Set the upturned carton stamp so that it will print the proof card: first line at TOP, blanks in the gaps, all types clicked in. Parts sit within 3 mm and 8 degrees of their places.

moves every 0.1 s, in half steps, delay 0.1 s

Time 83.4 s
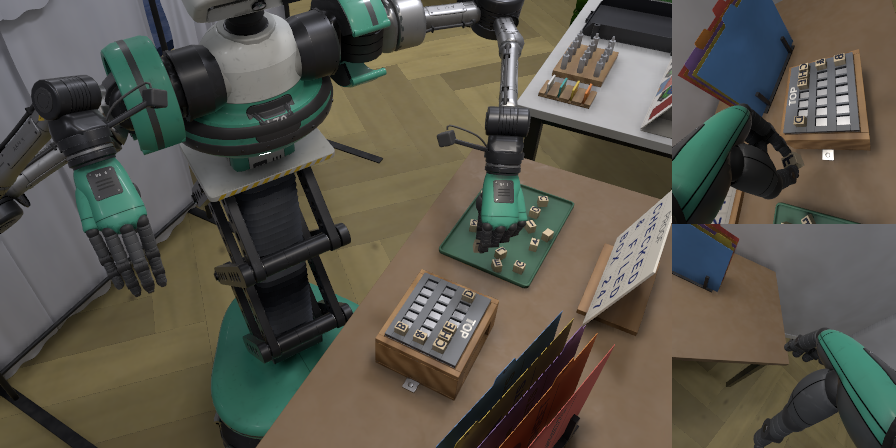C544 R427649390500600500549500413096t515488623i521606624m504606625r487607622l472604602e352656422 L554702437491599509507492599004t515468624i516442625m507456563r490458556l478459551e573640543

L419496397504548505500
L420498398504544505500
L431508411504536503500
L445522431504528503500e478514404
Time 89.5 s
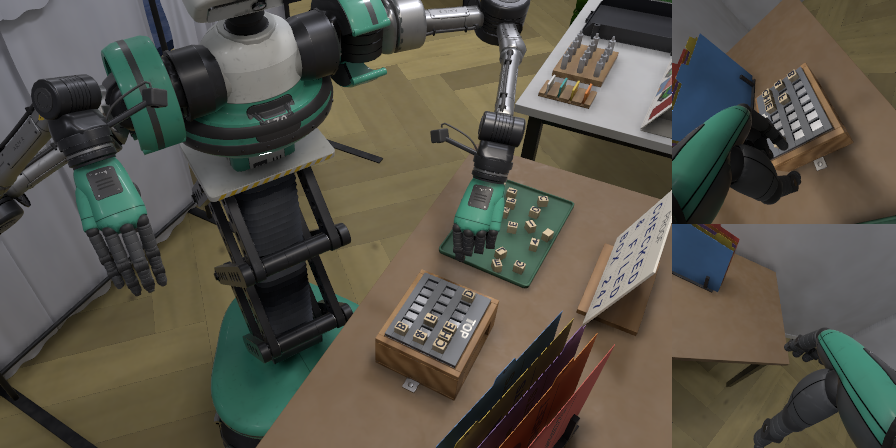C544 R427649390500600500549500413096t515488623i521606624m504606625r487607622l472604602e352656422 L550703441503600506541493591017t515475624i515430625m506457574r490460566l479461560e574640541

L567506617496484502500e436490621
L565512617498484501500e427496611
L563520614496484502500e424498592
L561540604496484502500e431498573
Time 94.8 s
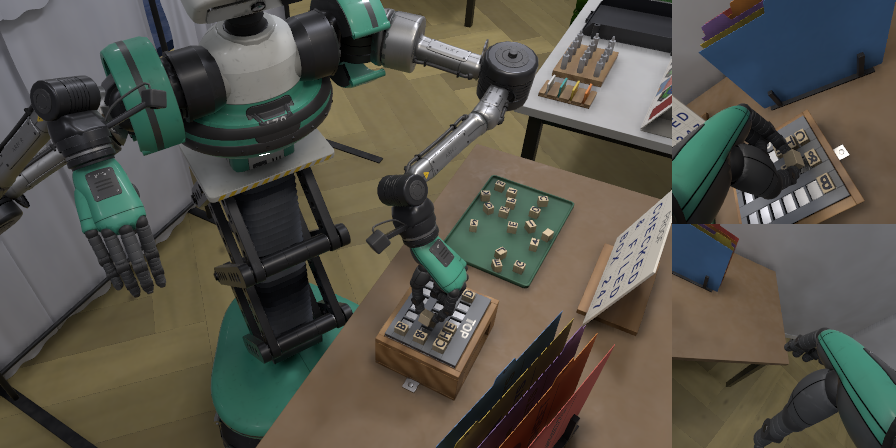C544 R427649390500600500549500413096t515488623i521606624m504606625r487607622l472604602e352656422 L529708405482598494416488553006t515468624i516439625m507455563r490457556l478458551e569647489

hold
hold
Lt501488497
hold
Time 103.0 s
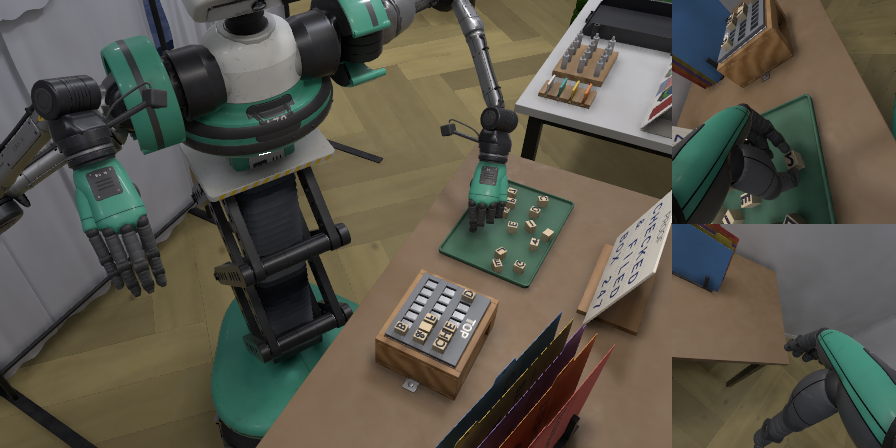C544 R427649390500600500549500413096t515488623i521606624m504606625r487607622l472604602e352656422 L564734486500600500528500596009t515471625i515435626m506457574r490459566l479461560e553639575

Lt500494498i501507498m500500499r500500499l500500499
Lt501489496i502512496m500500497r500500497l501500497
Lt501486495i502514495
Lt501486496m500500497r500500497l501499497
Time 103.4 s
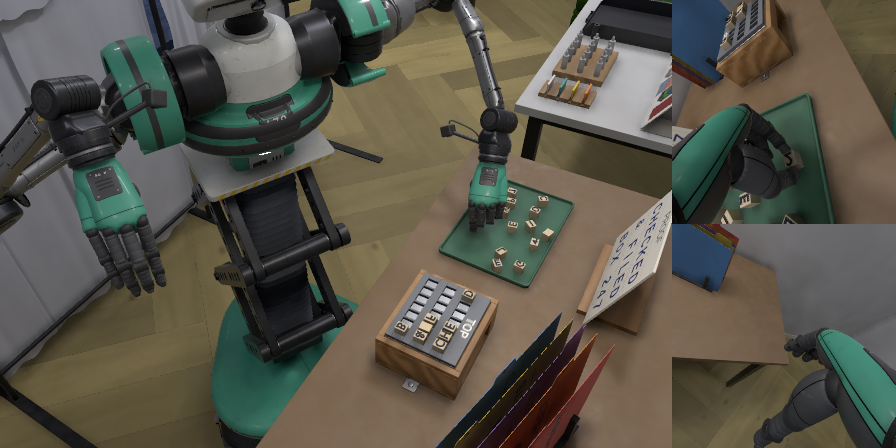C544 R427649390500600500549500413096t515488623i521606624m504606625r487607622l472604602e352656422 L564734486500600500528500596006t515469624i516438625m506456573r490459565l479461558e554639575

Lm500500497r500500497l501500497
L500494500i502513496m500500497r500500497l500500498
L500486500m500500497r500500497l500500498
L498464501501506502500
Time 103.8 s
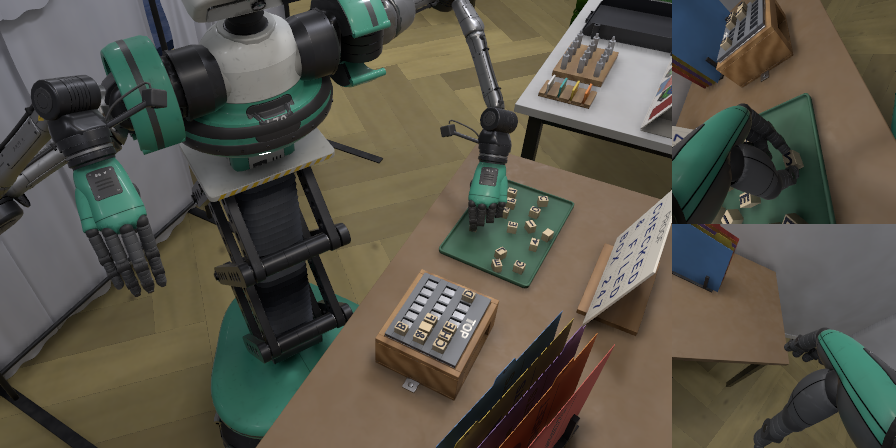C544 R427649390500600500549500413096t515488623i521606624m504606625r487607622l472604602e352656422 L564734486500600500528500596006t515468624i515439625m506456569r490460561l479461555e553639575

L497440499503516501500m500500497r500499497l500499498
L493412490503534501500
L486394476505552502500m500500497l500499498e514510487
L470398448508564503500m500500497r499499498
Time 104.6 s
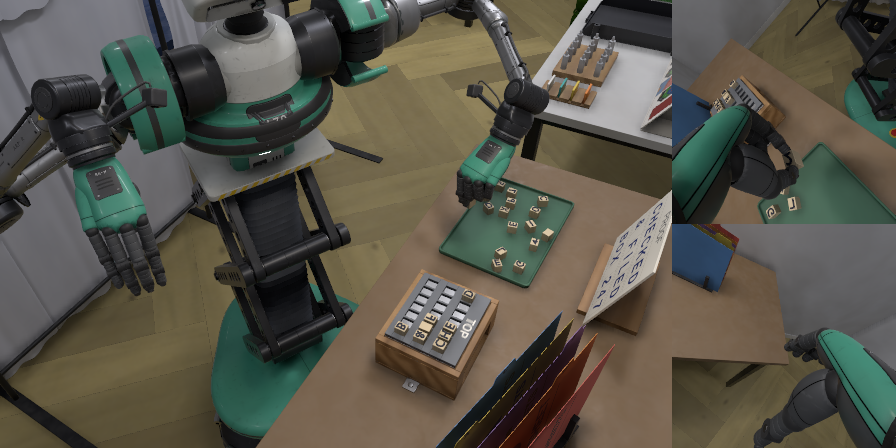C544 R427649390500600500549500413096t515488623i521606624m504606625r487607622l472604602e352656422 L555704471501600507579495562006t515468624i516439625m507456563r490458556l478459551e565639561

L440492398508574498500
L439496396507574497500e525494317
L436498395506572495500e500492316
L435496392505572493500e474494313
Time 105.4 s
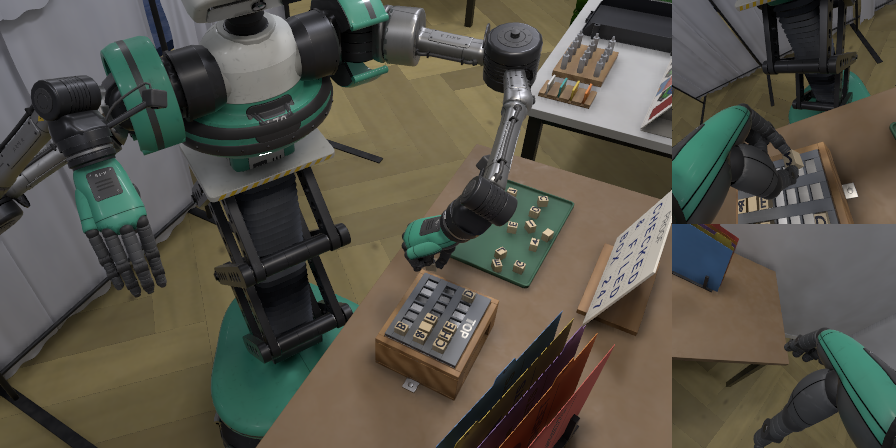C544 R427649390500600500549500413096t515488623i521606624m504606625r487607622l472604602e352656422 L531702427516598509592489463006t515468624i516439625m507456563r490458556l478459551e568638488

L490534483499520498500
L499524498
L501514502499504498500
L501506502
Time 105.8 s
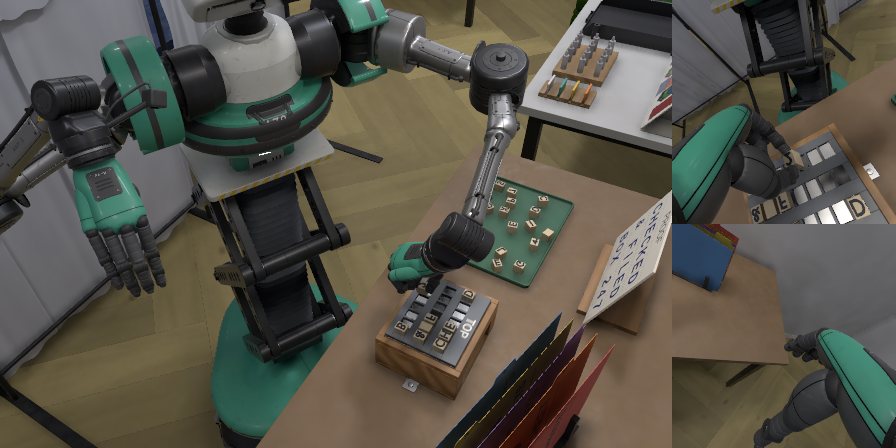C544 R427649390500600500549500413096t515488623i521606624m504606625r487607622l472604602e352656422 L527709421518598508585488448006t515468624i516439625m507456563r490458556l478459551e562641478

hold
hold
hold
L501508502498496501500
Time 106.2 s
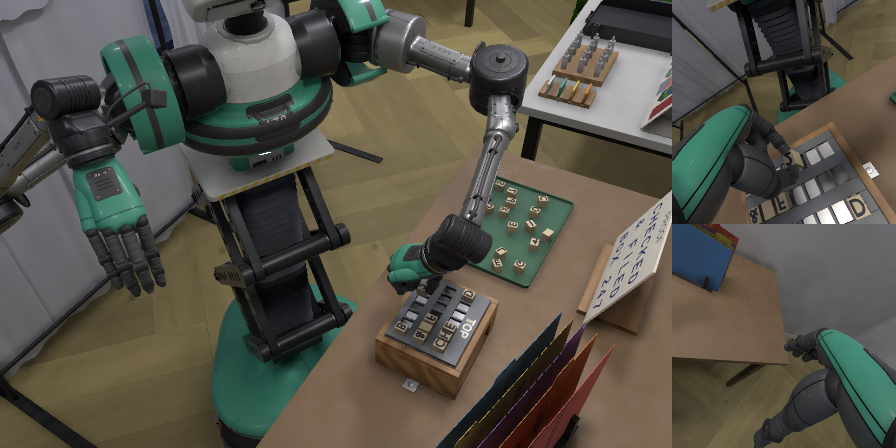C544 R427649390500600500549500413096t515488623i521606624m504606625r487607622l472604602e352656422 L527710421519598507584488447006t515468624i516439625m507456563r490458556l478459551e562642478

L501514502496494500500
L501516502496494500500
L501514502
L498512501t502487496m500499500r500499499l500499500
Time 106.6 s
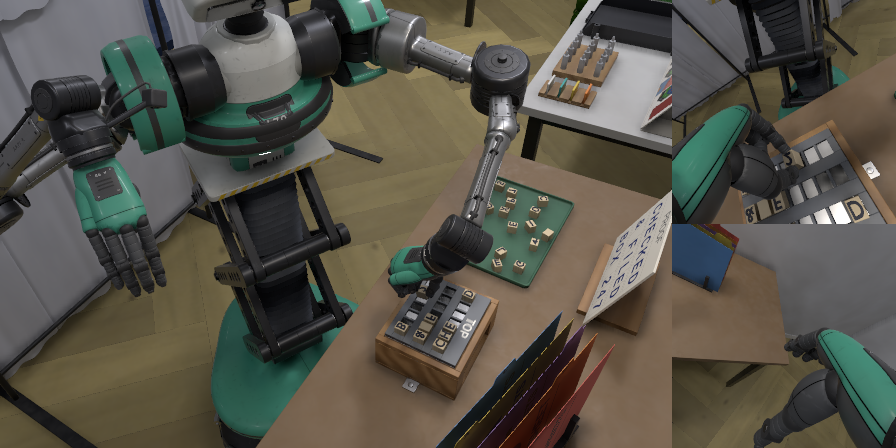C544 R427649390500600500549500413096t515488623i521606624m504606625r487607622l472604602e352656422 L528712421519598506586486450006t515468624i516438625m507456563r490458556l478459551e563643479

L497508499
L496504500499500503500
L496502500498500505500
L501502502495500513500
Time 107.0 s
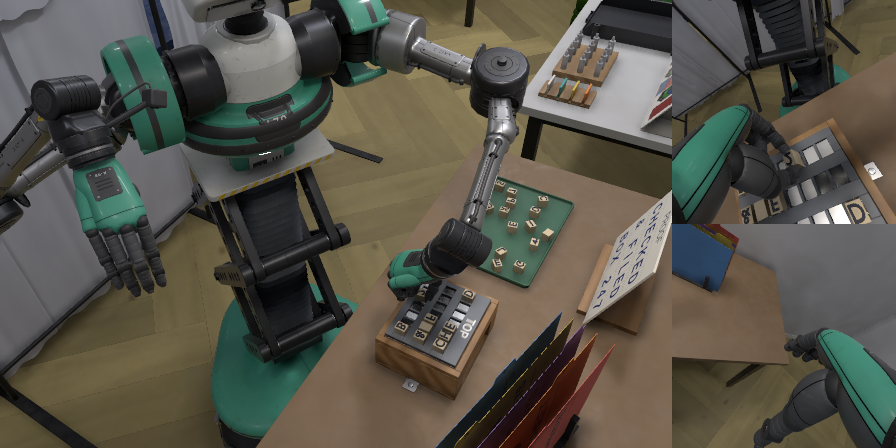C544 R427649390500600500549500413096t515488623i521606624m504606625r487607622l472604602e352656422 L527714421518598505586487451006t515468624i516438625m507455563r490457556l478458551e563644479

L508502503492500521500
L511504504491500522500
L509504505492500520500
L505502502
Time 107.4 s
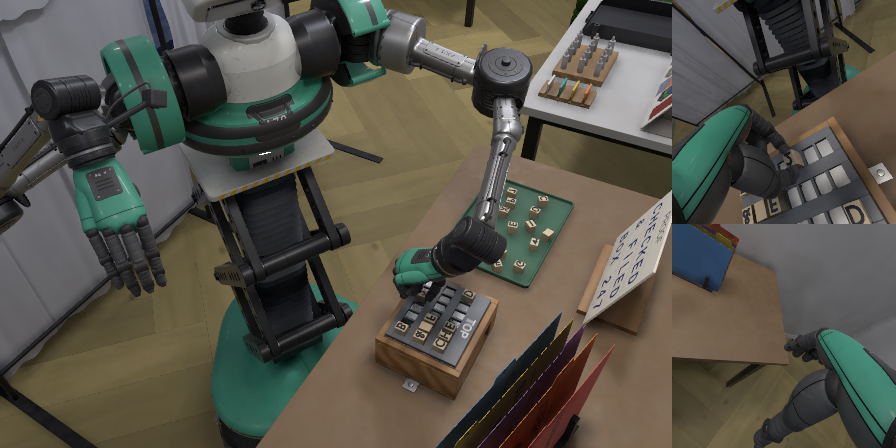C544 R427649390500600500549500413096t515488623i521606624m504606625r487607622l472604602e352656422 L528715422506600501587495451006t516468624i516439625m507455563r490457556l478458551e565646483

L502502499498500505500e503496501
hold
hold
Lt501490497i501510497
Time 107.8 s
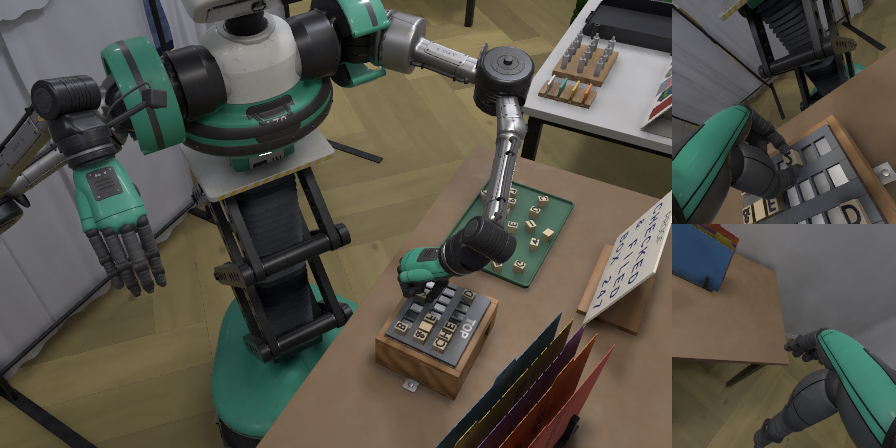C544 R427649390500600500549500413096t515488623i521606624m504606625r487607622l472604602e352656422 L528715422500600498587499451006t516468624i516439625m507455563r490457556l478458551e566647485

L501500502t500497499i500504499
Lt500501500i500499500
L500500500t500501500i500499500
Lt500502500i500498500
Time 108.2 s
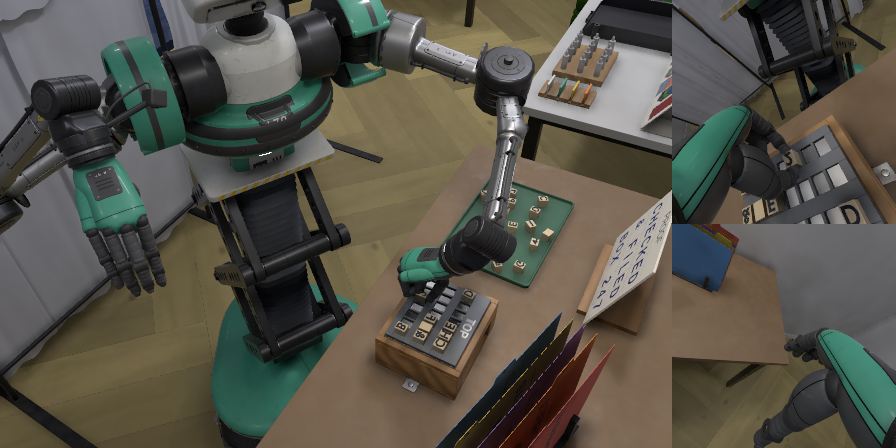C544 R427649390500600500549500413096t515488623i521606624m504606625r487607622l472604602e352656422 L528715422500600498587499451008t515469624i515437626m507455563r490457556l478458551e567646485

L500496500t500502500i500498500
L500490500t500504500i500496500
L500482500501502497500t500503500m500500502r500501502l500501501
L500476500499504494500m500501505r500503503l500500503
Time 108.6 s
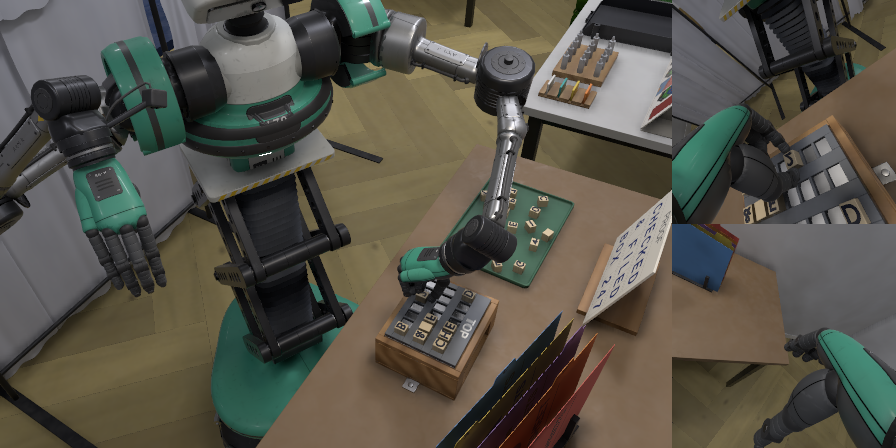C544 R427649390500600500549500413096t515488623i521606624m504606625r487607622l472604602e352656422 L528714422500600498587499451012t515472624i515434626m507455563r490457556l478458551e567646485

L503476496495504489500m500500506r500502506l500501504
L513486489494504487500m500500504r500501504l501503504
L523496482495504489500l501502505
L518506487m500500502r500500502
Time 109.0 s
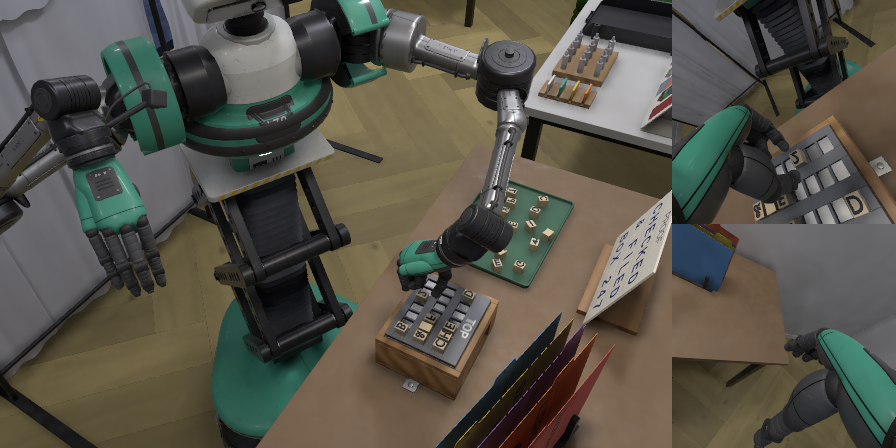C544 R427649390500600500549500413096t515488623i521606624m504606625r487607622l472604602e352656422 L529710421506600496586492449015t515474624i515432626m507456569r490460561l478460555e567643485

L506514495r500500502
L500518500m500500502r500500502l500500502
L500518500m500500502r500500502
L502518499r500500502
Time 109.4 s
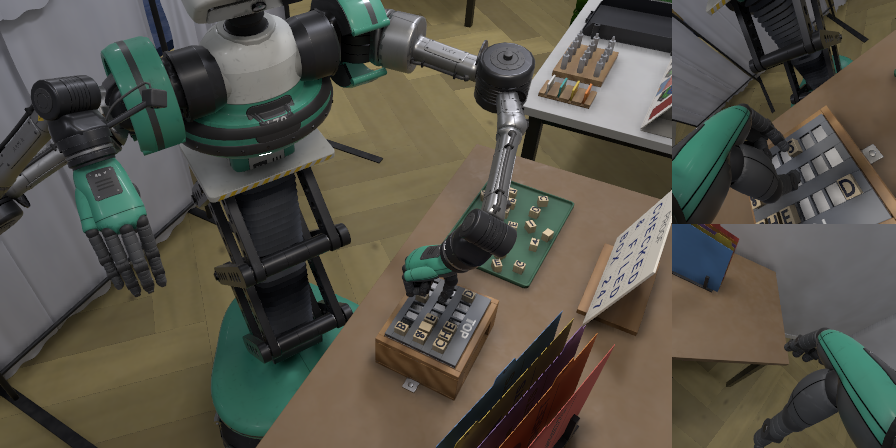C544 R427649390500600500549500413096t515488623i521606624m504606625r487607622l472604602e352656422 L532712419508600495585490448014t515474624i516433625m507456570r490460564l478461559e566644483

Lm499500502r500500502l501500500
Li499496501
Lm500500502
Lt500502500i498494501
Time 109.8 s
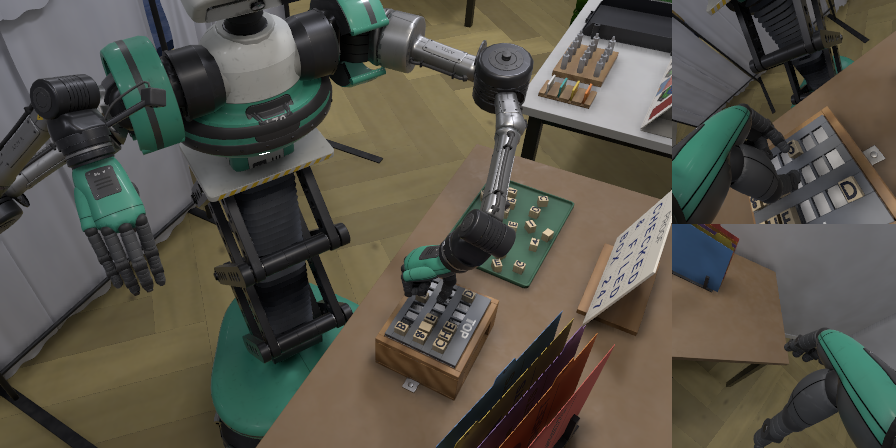C544 R427649390500600500549500413096t515488623i521606624m504606625r487607622l472604602e352656422 L531712419508600495585491448013t515474624i516435625m506456573r490460566l479461560e566644483

L504510498i498493501
L504500500
L507478505i498493501
L515454517499498498500i499494501e516472524
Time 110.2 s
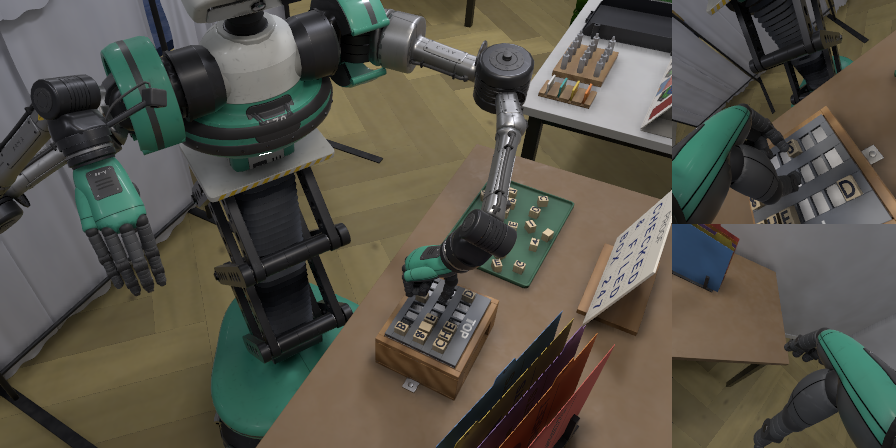C544 R427649390500600500549500413096t515488623i521606624m504606625r487607622l472604602e352656422 L532712419508600495585490448016t515476624i515432625m507456574r490460566l479461560e566644483

L541448549500494500500i501500500e530470554
L568464581501490502500i501503500e541480591
L583484595501486502500e540492607
L589496597502484504500e531496611
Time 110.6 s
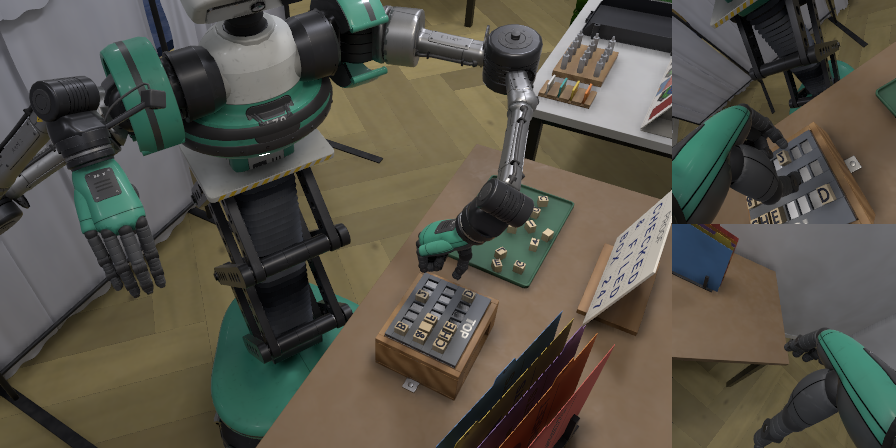C544 R427649390500600500549500413096t515488623i521606624m504606625r487607622l472604602e352656422 L540703428509600495587490451019t515476624i515428626m507456574r490460566l479461560e572639495

L589502597504484503500e521500614
L587502598504484503500i500501500e512500608
L585502599504482503500e503500607
L585500599502482504500e496500597
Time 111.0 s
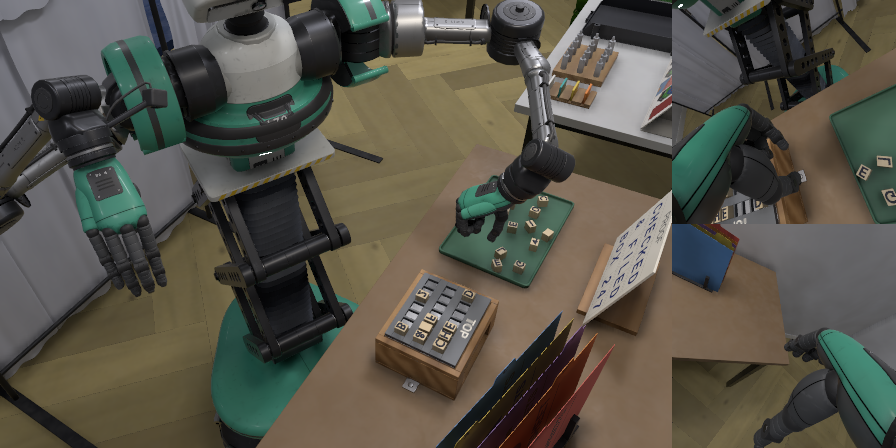C544 R427649390500600500549500413096t515488623i521606624m504606625r487607622l472604602e352656422 L558703449507600497592492462018t515476624i515430626m507456574r490460566l479461560e577639519

L588502600502482504500
L588504600504482503500
L587506598504482503500
L586508596502482504500
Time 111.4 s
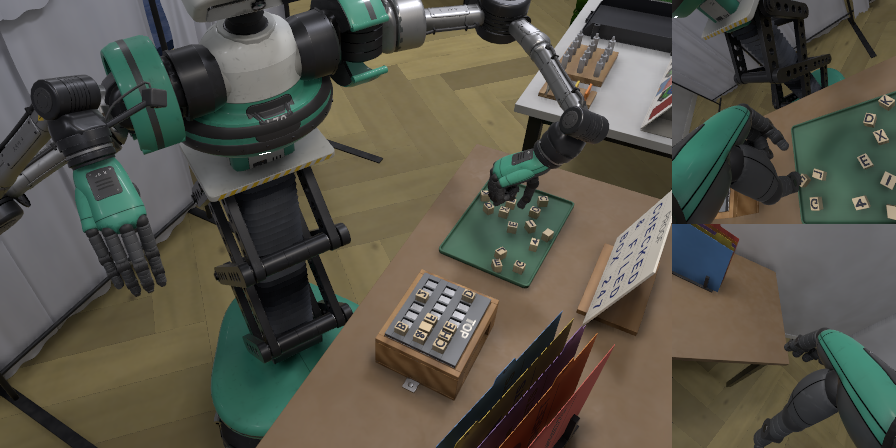C544 R427649390500600500549500413096t515488623i521606624m504606625r487607622l472604602e352656422 L576703471505600498597495475018t515476624i515431626m507456574r490460566l479461560e574639539

L586514596502482504500
L585522594501482502500
L580542588501484502500
L570562577503486501500
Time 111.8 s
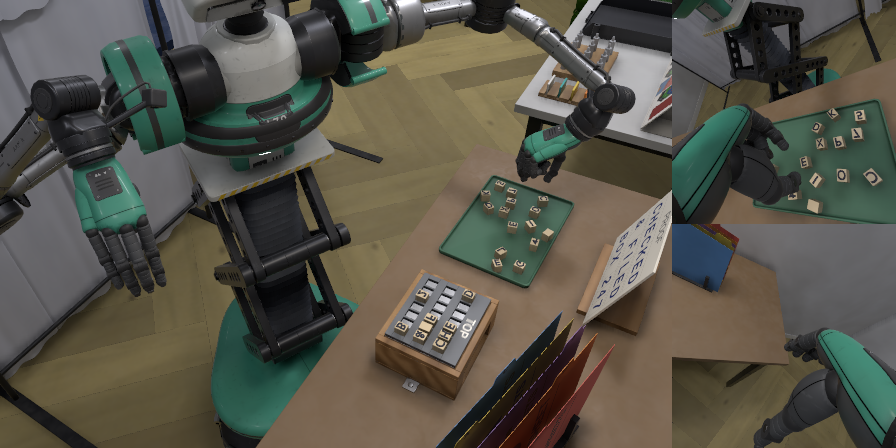C544 R427649390500600500549500413096t515488623i521606624m504606625r487607622l472604602e352656422 L594706491502600499599498488018t515476624i515431626m507456574r490460566l479461560e571639550

L547576553503488501500
L526580525500490500500
L511566508500494500500
L503546501
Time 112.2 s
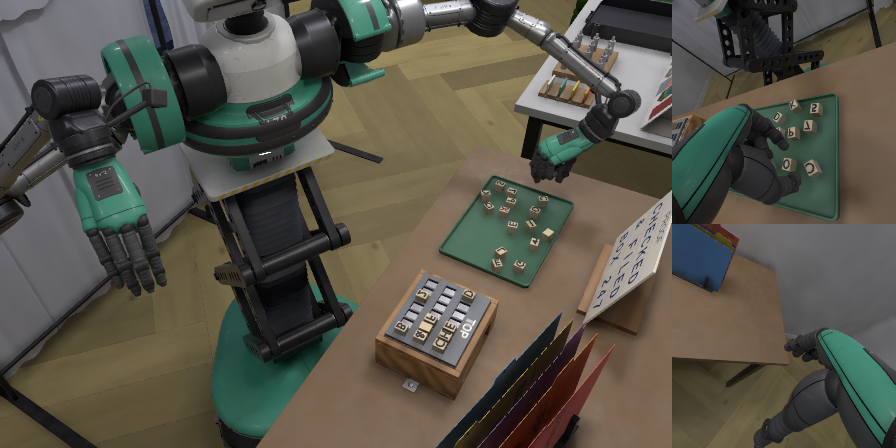C544 R427649390500600500549500413096t515488623i521606624m504606625r487607622l472604602e352656422 L605721504500600500600500497018t515476624i515431626m507456574r490460566l479461560e572641548

L499526498500498500500
L500514500
L500506500
hold
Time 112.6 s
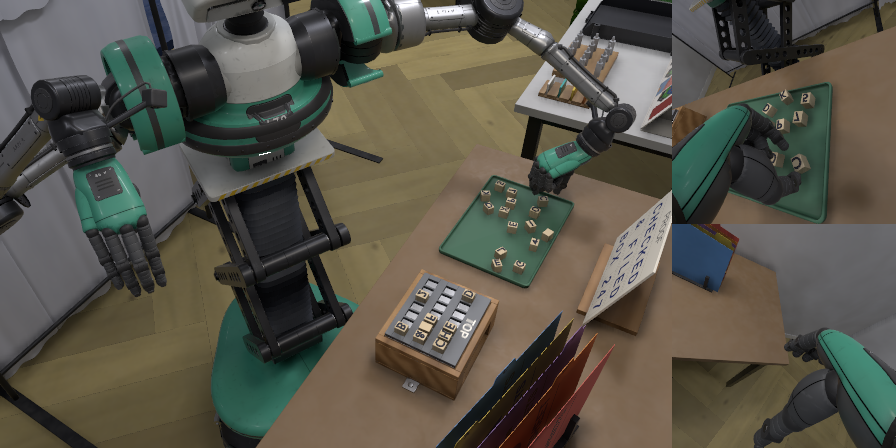C544 R427649390500600500549500413096t515488623i521606624m504606625r487607622l472604602e352656422 L605728504500600500600500499018t515476624i515431626m507456574r490460566l479461560e573643545

hold
hold
L499506498
L498514496
L497520499
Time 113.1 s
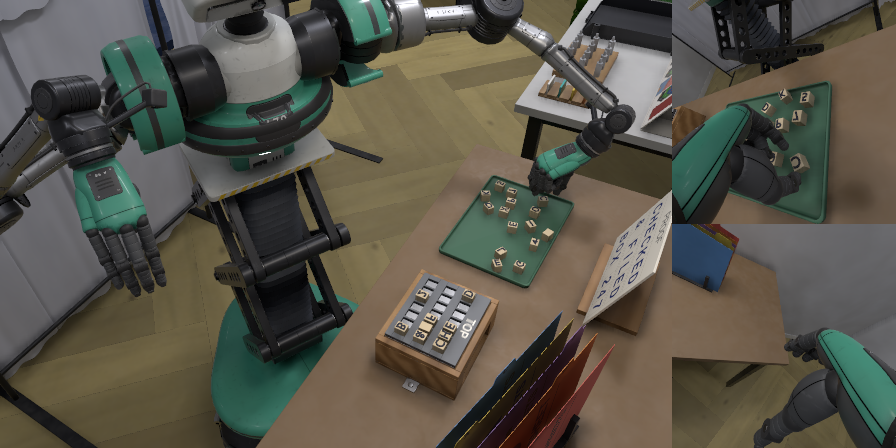C544 R427649390500600500549500413096t515488623i521606624m504606625r487607622l472604602e352656422 L605729504500600500600500499018t515476624i515431626m507456574r490460566l479461560e573643545

L498520501t500498501i500504500
L500518500t500493500i500506500
L499514498t500493500i500506500
Li500506500
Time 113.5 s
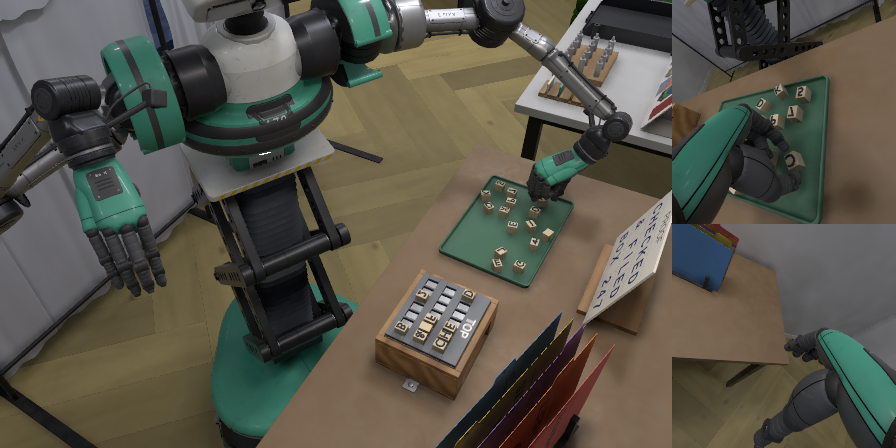C544 R427649390500600500549500413096t515488623i521606624m504606625r487607622l472604602e352656422 L605733503500600500600500499014t515474625i515434626m507456574r490460566l479461560e573645543

Lt500496500
Lt500498499i500504499
Lt501493498i502509497m500501498r500500498l500500498
Lt501488496i502513495m500500497r500500497
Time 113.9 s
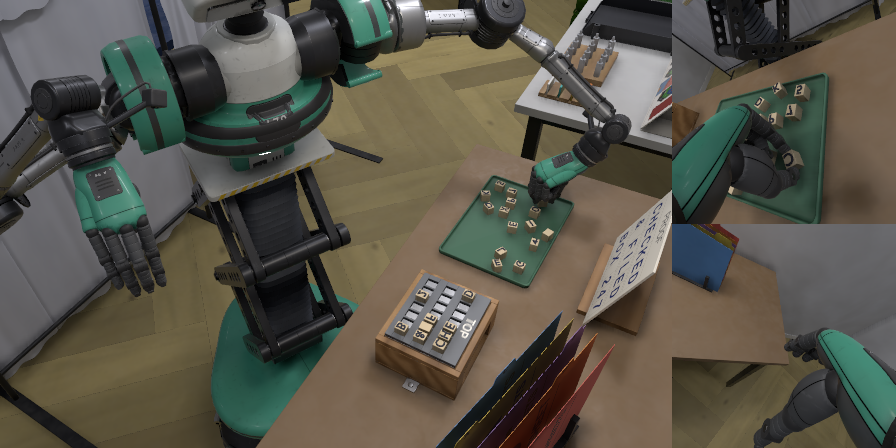C544 R427649390500600500549500413096t515488623i521606624m504606625r487607622l472604602e352656422 L605734503500600500600500499008t515470625i515438626m507456574r490460566l479461560e573645542

Lt501486496i502513496m500500497r500500497l501500497
Li502512496m500500497r500500497
L500492500m500500497r500500497l501499497
L500480500m500500497r500500497
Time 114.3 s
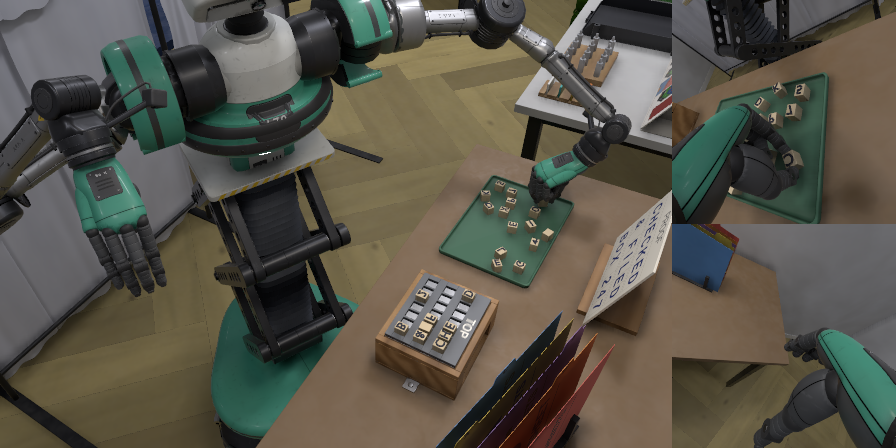C544 R427649390500600500549500413096t515488623i521606624m504606625r487607622l472604602e352656422 L605734503500600500600500499006t515469624i516439625m507456571r490460563l479461557e573645542

L500454500500498500500
L495426494502494499500t502487496m500500497r500499497l500500498
L482400477502488499500
L468390456502480499500
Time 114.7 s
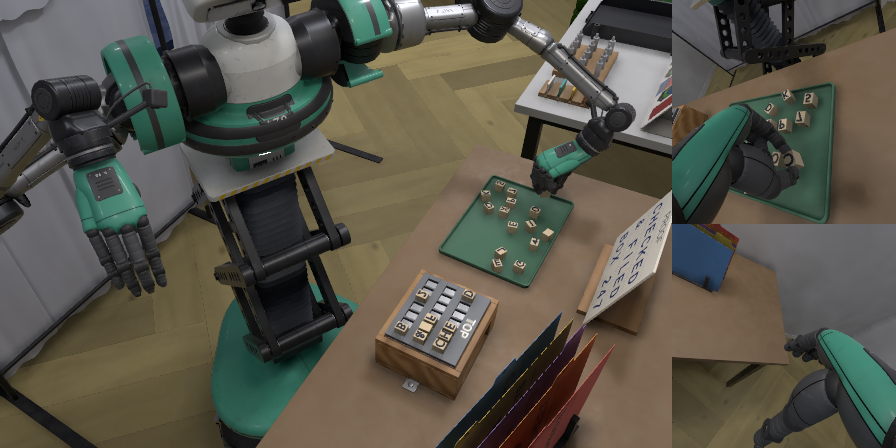C544 R427649390500600500549500413096t515488623i521606624m504606625r487607622l472604602e352656422 L605725503501600500600499501006t515469624i516439625m507456567r490460559l479460554e572642547

L449408427502472499500m500500497r500499498l500499498
L434436403502466499500
L425462390503458501500
L421476387503448501500m500499499r499499499l500499499
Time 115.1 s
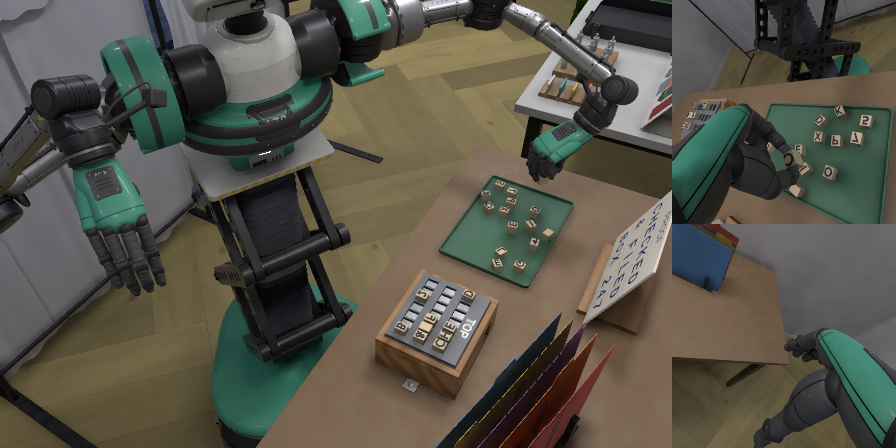C544 R427649390500600500549500413096t515488623i521606624m504606625r487607622l472604602e352656422 L595706488502600502598498520006t515469624i516439625m507456564r490459557l479459552e570639552

L421486385503438501500
L421492385503430501500
L424496388503424501500
L430498396503420501500
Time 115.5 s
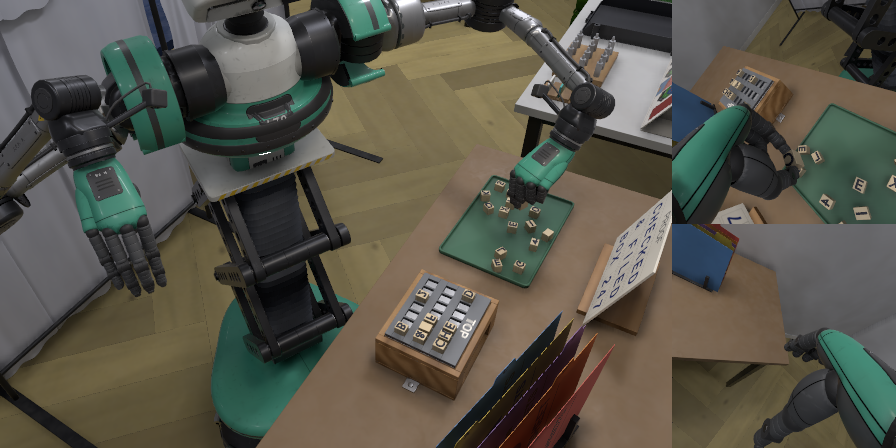C544 R427649390500600500549500413096t515488623i521606624m504606625r487607622l472604602e352656422 L579702464501600506581495559006t515469624i516439625m507455563r490458556l478458551e571639549

L435500402501418502500
L439500410502418504500
L443500419500420504500e512500461
L448498423500422504500e513496449
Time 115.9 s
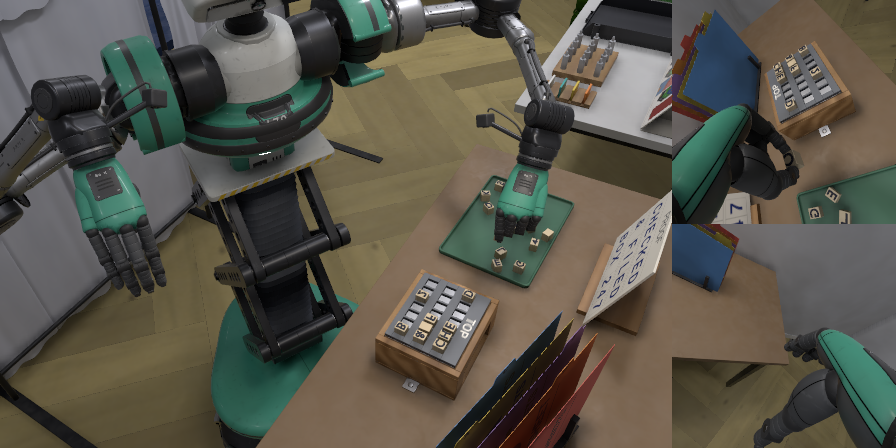C544 R427649390500600500549500413096t515488623i521606624m504606625r487607622l472604602e352656422 L565702444496599509535493594006t515469624i516439625m507455563r490458556l478458551e573640544

L451498426502422504500
L452500428502422504500
L452500428500422504500
L450500429500420504500
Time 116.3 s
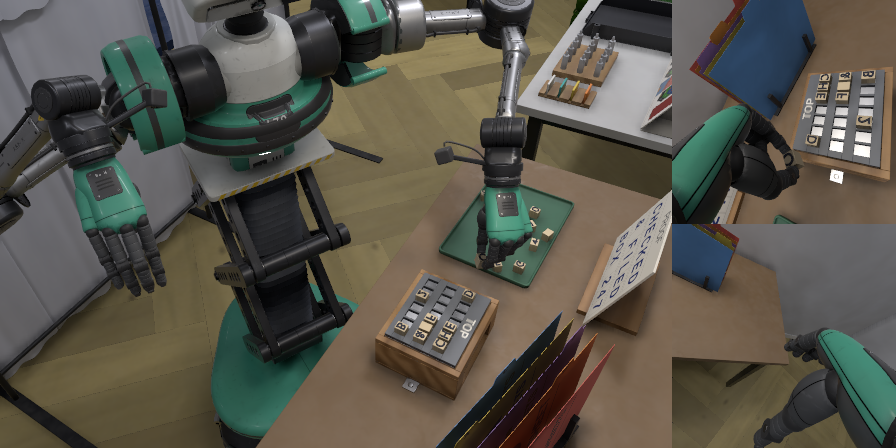C544 R427649390500600500549500413096t515488623i521606624m504606625r487607622l472604602e352656422 L554701428488599507479491597006t515469624i516439625m507455563r490458556l478458551e576640531

L450508429500420504500
L453518429498422505500
L464532448498436505500
L480538472499454503500e482516435
